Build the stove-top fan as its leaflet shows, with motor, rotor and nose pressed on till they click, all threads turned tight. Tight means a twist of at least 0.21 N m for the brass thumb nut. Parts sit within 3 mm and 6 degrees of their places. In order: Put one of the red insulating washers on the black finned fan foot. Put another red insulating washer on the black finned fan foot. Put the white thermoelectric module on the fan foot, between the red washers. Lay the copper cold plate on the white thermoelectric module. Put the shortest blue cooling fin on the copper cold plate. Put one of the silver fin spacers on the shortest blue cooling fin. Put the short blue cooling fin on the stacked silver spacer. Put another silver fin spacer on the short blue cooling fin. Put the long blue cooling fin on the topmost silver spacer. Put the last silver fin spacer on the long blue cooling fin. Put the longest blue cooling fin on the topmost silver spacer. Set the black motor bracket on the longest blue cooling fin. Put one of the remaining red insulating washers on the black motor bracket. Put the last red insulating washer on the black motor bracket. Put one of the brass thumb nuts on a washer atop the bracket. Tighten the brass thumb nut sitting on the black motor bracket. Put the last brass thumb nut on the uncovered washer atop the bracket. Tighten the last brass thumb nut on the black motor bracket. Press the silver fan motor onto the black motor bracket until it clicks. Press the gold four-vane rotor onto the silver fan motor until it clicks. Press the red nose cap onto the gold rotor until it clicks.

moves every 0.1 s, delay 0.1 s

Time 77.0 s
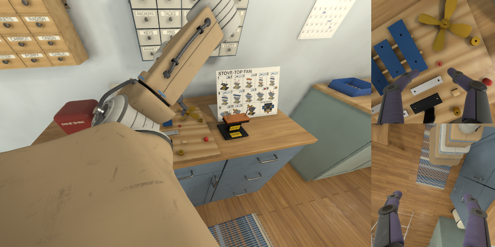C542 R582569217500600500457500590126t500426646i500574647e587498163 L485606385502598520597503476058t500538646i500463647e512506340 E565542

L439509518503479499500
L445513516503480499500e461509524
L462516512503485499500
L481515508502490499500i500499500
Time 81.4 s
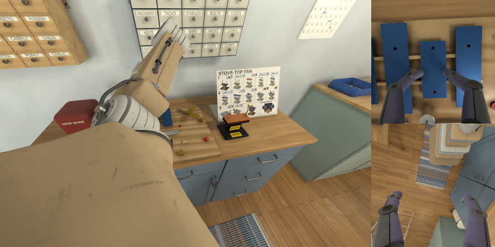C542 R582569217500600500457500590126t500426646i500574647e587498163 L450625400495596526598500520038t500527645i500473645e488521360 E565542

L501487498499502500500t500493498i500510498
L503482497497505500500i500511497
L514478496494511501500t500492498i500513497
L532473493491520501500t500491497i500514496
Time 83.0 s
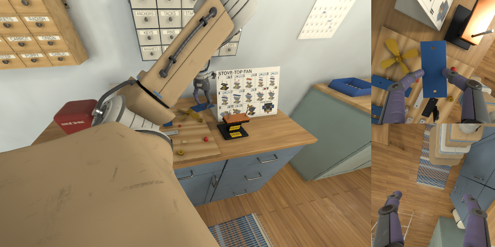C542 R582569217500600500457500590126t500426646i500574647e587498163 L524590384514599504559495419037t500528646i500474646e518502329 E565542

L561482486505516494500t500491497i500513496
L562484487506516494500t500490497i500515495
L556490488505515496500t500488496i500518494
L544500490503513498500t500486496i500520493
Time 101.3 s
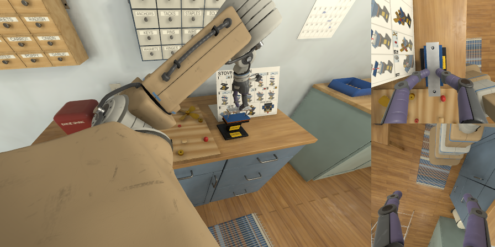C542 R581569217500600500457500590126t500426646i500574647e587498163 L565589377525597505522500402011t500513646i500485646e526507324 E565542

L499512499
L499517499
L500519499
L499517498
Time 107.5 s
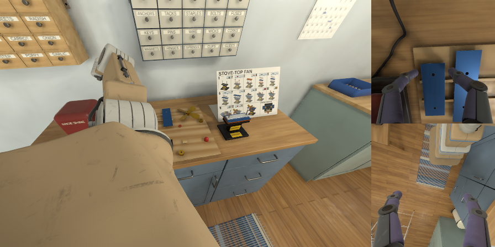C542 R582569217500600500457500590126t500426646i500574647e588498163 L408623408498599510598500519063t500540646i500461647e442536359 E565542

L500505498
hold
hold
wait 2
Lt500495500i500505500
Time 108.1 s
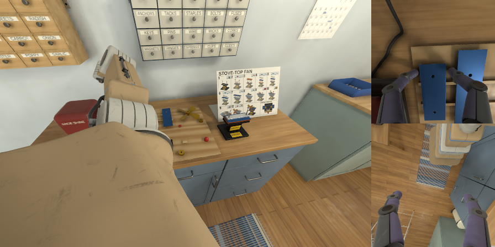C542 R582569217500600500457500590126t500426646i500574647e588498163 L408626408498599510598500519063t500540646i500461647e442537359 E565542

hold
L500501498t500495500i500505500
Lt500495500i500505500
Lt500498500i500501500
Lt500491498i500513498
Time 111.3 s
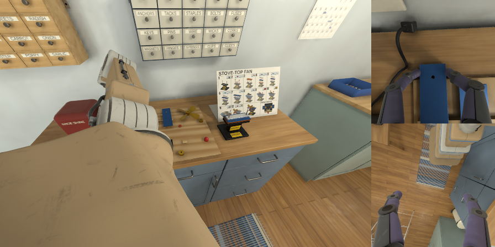C542 R582569217500600500457500590126t500426646i500574647e588498163 L404628425493592538598500519049t500532646i500466646e442540359 E565542

hold
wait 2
Lt500487497i500520495
L500499498t500499500i500501500
L500498498t500502500i500498500
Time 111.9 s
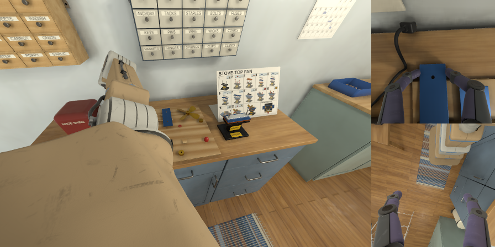C542 R582569217500600500457500590126t500426646i500574647e588498163 L404629425493592539598499519050t500533646i500466646e442541359 E565542

L500496498t500504500i500496500
L500492497499500500500
L500489494498500500500i500499500
L502490487495500499500t500501500
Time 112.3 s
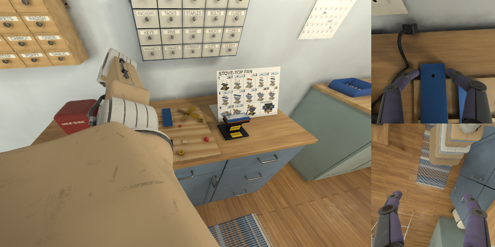C542 R582569217500600500457500590126t500426646i500574647e588498163 L405626425493592538598500520058t500537646i500462647e443539359 E565542

L503492480492500498500t500501500
L504495476490500498500
L504497477489500498500
L504499479490499498500
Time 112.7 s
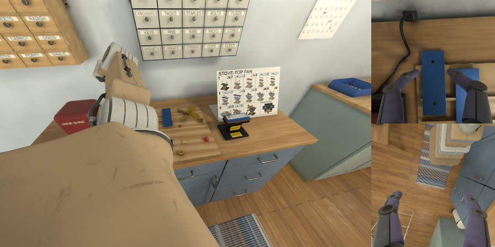C542 R582569217500600500457500590126t500426646i500574647e588498163 L406623417495596527598500520058t500538646i500462647e445535360 E565542

L503501482492500499500
L501500488495500499500
hold
hold
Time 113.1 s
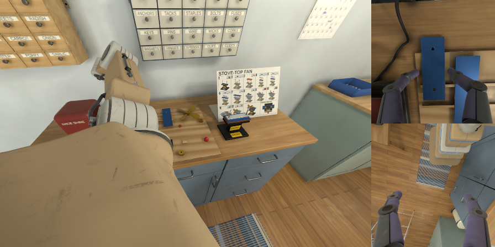C542 R582569217500600500457500590126t500426646i500574647e588498163 L407622411496598518598500520059t500538646i500462647e444535359 E565542

L501501498
hold
hold
hold
L500505499499501500500
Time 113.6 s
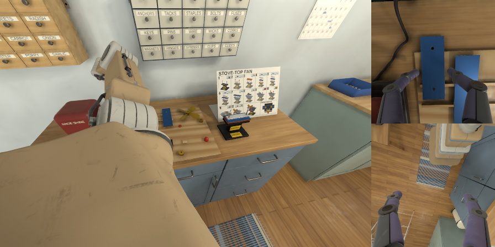C542 R582569217500600500457500590126t500426646i500574647e588498163 L407623411497598517598500520059t500538646i500462647e444535359 E565542

L500509498
L500509498
L500506499
hold
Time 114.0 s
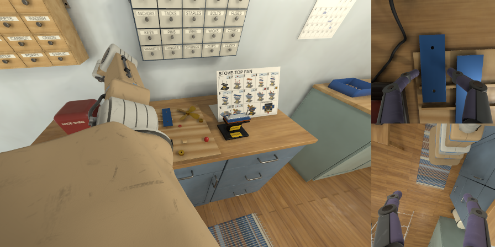C542 R582569217500600500457500590126t500426646i500574647e588498163 L407625410497599516598500519059t500538646i500462647e444537359 E565542

L500501498
hold
hold
hold
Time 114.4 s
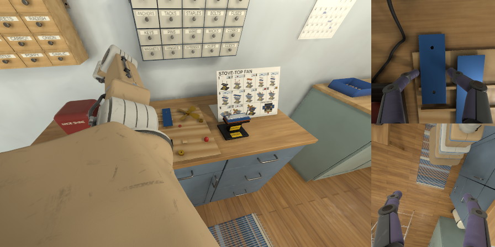C542 R582569217500600500457500590126t500426646i500574647e588498163 L407626411497599516598500519059t500538646i500462647e443537359 E565542

Lt500495500i500505500
hold
Lt500495500i500505500
Lt500495500i500505500
Lt500499500i500501500
Lt500495499i500509498
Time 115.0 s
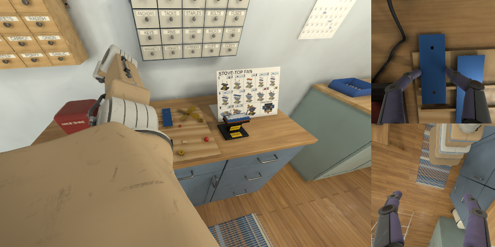C542 R582569217500600500457500590126t500426646i500574647e588498163 L407626411497599516598500519048t500532646i500467647e443537359 E565542

hold
Lt500494499i500509498
Lt500494499i500508499
Lt500495499i500509499
L501499499t500496499i500510498
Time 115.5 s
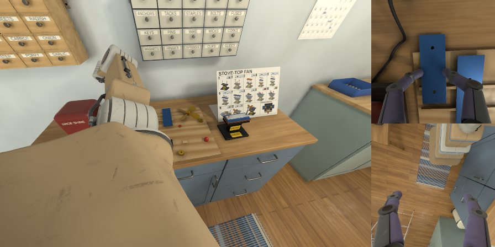C542 R582569217500600500457500590126t500426646i500574647e588498163 L407626411497599517598500519038t500527645i500472645e444537359 E565542

L501494499t500495499i500511498
L500489498t500494499i500512497
L501487498t500492498i500512497
L508485500502502500500t500491498i500513496
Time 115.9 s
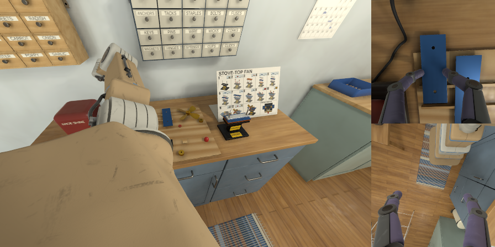C542 R582569217500600500457500590126t500426646i500574647e588498163 L407623410497599516598500519037t500528645i500474646e444535359 E565542

L521484502504503500500t500490497i500514496
L536480504505505500500t500489497i500516495
L551476505507508500500
L559475504508509500500t500487496i500518494e552467498
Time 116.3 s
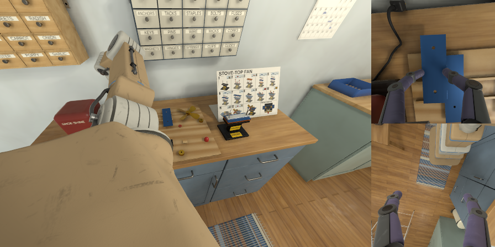C542 R582569217500600500457500590126t500426646i500574647e588498163 L416616412497598522599499515037t500528645i500474646e454527361 E565542

L561478502507510499500t500486496i500520494e548471493
L564480500506512499500e547476490
L564484498505514499500
L564486495504515499500
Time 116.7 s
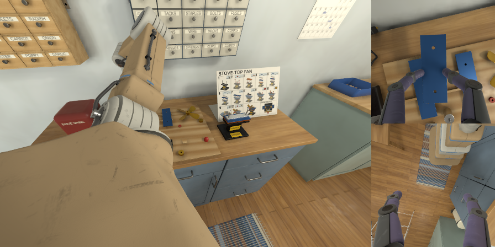C542 R582569217500600500457500590126t500426646i500574647e588498163 L442606414502594533600499499037t500528645i500474646e477514359 E565542

L564486493504515499500
L563486490503515500500
L563486487502515501500e539487475
L563486484502515501500e536487472
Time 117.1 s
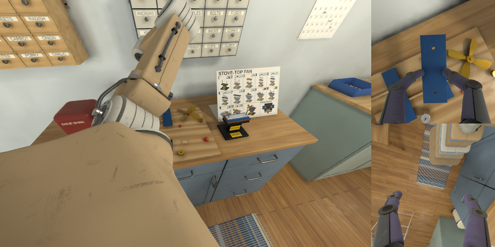C542 R582569217500600500457500590126t500426646i500574647e587498163 L471600412510592537597499477037t500528645i500474646e496509351 E565542

L563486483501516501500
L561487481500516501500
L561487479500516501500
L560486477500516501500
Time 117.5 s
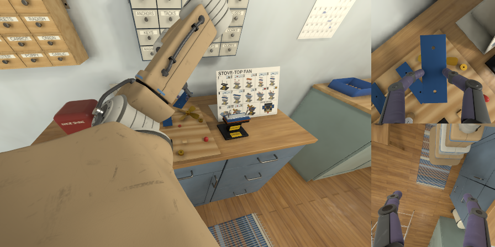C542 R582569217500600500457500590126t500426646i500574647e587498163 L498594405516592536589502455037t500528645i500474646e512505339 E565542

L559486476499516501500
L558487475499516501500e516494471
L559487473498517501500e513494473
L559486472498517501500e511496476
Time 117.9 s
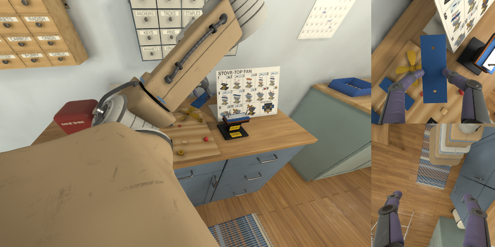C542 R582569217500600500457500590126t500426646i500574647e587498163 L524588396522593531576504435037t500528645i500474646e522503325 E565542

L558487472498517501500e509498480
L557490472497520501500e506501488
L558493472497525503500e503504498
L547499477496525504500
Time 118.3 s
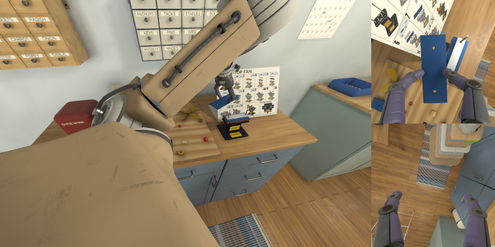C542 R582569217500600500457500590126t500426646i500574647e587498164 L547583385526594523558503419037t500528645i500474646e526503317 E565542

L528504486496522504500
L513508493497517503500
L504510497498509501500
L499508499
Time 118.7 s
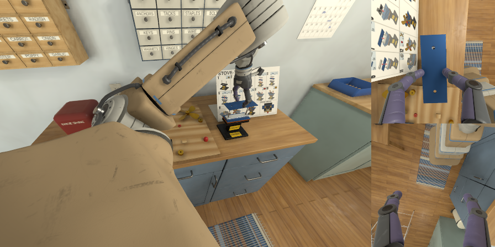C542 R581569217500600500457500590126t500426646i500574647e587498163 L565584376524597508525501403037t500528645i500474646e526506321 E565542

hold
hold
hold
L499500499
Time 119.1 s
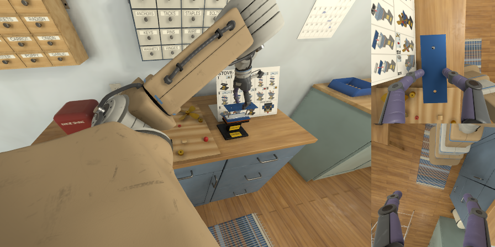C542 R581569217500600500457500590126t500426646i500574647e587498163 L565585376525597506523500403037t500528645i500474646e527508322 E565542

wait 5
L498501498
hold
hold
hold
L498501500
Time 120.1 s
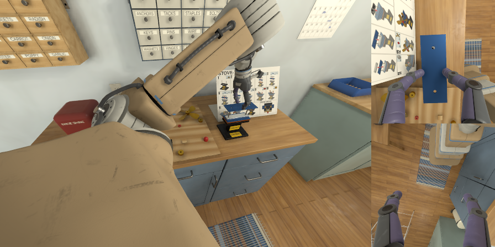C542 R581569217500600500457500590126t500426646i500574647e587498163 L565586376525597506523500403037t500528645i500474646e527507322 E565542

L498503500500500499500
L498505500500501498500
L498506500
L498505500
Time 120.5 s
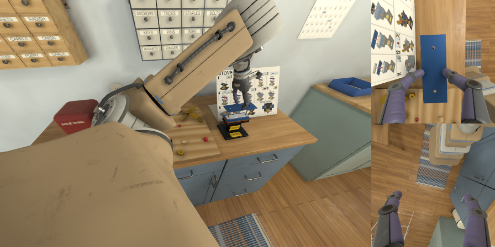C542 R581569217500600500457500590126t500426646i500574647e587498163 L565587377527596506522500402037t500528645i500474646e527508323 E565542

L499504499
L499503499
L498502499500499499500
L498501498
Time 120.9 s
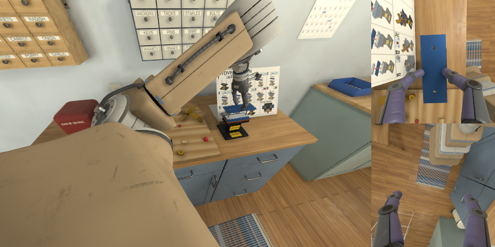C542 R581569217500600500457500590126t500426646i500574647e587498163 L565588377527596506522500403037t500528645i500474646e527509323 E565542

L499501497500500500500
L500501497501502501500
L500502498
L500502499500500500500
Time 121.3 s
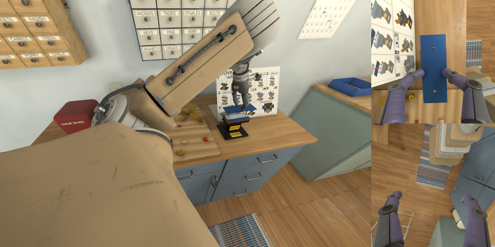C542 R582569217500600500457500590126t500426646i500574647e587498163 L565589377527596506521501402037t500527645i500474646e527509322 E565542

L499501500499498499500
L498501500
L498501500500500500500
L498502499501502500500
